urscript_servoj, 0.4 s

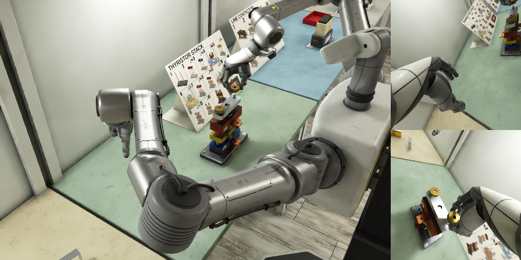R joints 117 80 -107 123 -85 41 -150, 495 -151 251, 0 0 -100, 79 61 0, 25, tips 15 28 134, 28 70 135, 7 70 135, -11 46 60. L joints 91 97 -78 123 106 -52 6, 565 339 285, 0 0 -100, -76 65 0, 69, tips 12 -8 134, 26 -93 136, 7 -93 135, -11 -44 71. Torso joints 657. Base. Camera -81 903 987, 46 -64 -62, -81 -58 0
servoj([2.0371, 1.3914, -1.8620, 2.1535, -1.4862, 0.7139, -2.6156]) # right
rq_move(193) # right
set_thumb([0.015, 0.028, 0.134]) # right
set_index([0.028, 0.070, 0.135]) # right
set_middle([0.007, 0.070, 0.135]) # right
set_ring([-0.011, 0.046, 0.060]) # right
servoj([1.5868, 1.6986, -1.3590, 2.1470, 1.8551, -0.9065, 0.0983]) # left
rq_move(85) # left
set_thumb([0.012, -0.008, 0.134]) # left
set_index([0.026, -0.093, 0.136]) # left
set_middle([0.007, -0.093, 0.135]) # left
set_ring([-0.011, -0.044, 0.071]) # left
set_torso([0.657])
set_base([0.000, 0.000, 0.0000])

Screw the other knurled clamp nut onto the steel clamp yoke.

servoj([2.0378, 1.3902, -1.8614, 2.1534, -1.4864, 0.7144, -2.6140]) # right
rq_move(230) # right
set_thumb([0.017, 0.072, 0.114]) # right
set_index([0.022, 0.046, 0.125]) # right
set_middle([0.006, 0.050, 0.126]) # right
set_ring([-0.011, 0.047, 0.060]) # right
set_middle([0.007, -0.094, 0.135]) # left
